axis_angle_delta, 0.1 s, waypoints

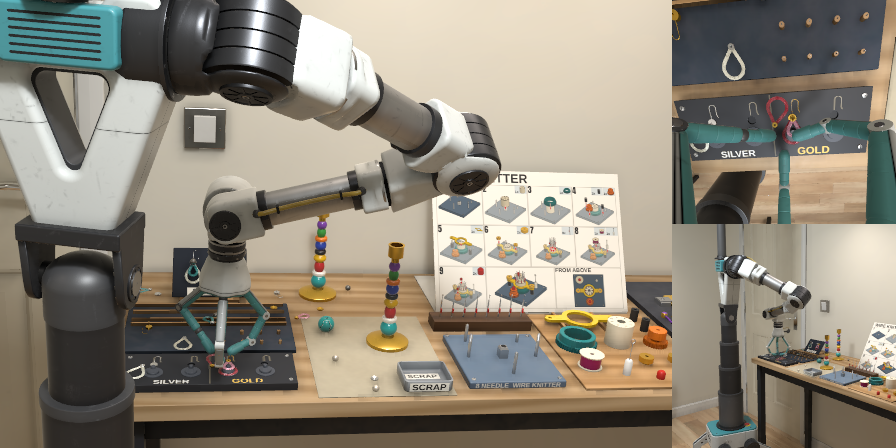R 286 -112 20, 0 3 -100, -33 -94 -3, 24, tips 0 -18 167, 16 9 167, -16 10 167. Base. Camera -911 -409 720, 94 9 -33, 12 -99 7

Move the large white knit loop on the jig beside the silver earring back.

position: -4.6 8.2 0.7; rotation: -0.29 0.21 -0.93 23.9; gripper: 2.4; thumb: 0.0 0.0 0.0; index: 0.1 0.0 0.0; middle: 0.0 0.0 0.0
base: 0.0 0.0 0.0
